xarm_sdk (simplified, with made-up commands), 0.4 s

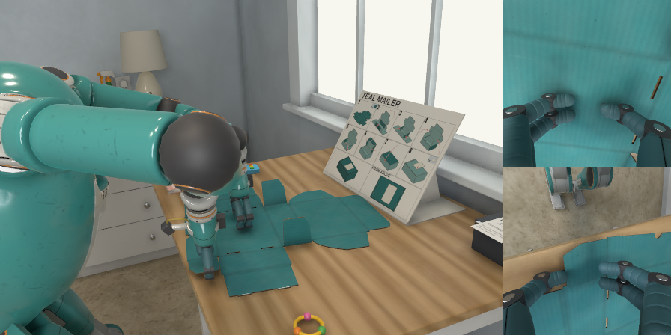R 333 -147 22, 5 31 -95, 16 94 32, 40, tips 0 -34 132, 12 23 131, -12 23 131. L 468 17 2, 1 0 -100, 8 100 0, 31, tips 0 25 130, 12 -23 131, -12 -23 131. Base. Camera 180 -933 524, 31 89 -34, 93 -35 -7
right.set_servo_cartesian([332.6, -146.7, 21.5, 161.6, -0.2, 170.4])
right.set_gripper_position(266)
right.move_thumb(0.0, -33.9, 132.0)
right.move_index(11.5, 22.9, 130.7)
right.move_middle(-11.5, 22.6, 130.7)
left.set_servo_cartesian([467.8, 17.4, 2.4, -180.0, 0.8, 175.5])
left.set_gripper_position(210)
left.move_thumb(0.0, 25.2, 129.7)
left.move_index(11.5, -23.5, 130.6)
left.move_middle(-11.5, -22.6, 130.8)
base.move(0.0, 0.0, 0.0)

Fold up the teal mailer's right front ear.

right.set_servo_cartesian([344.6, -91.6, 48.0, 157.7, 0.3, 170.9])
right.set_gripper_position(149)
right.move_thumb(0.0, -15.8, 127.1)
right.move_index(11.5, 23.4, 131.1)
right.move_middle(-11.5, 22.4, 130.6)
left.set_servo_cartesian([464.3, 16.6, -8.7, -180.3, 0.5, 175.4])
left.set_gripper_position(273)
left.move_thumb(0.0, 24.2, 130.7)
left.move_index(11.5, -39.3, 137.4)
left.move_middle(-11.5, -27.1, 133.6)
base.move(0.1, 0.2, 0.1)
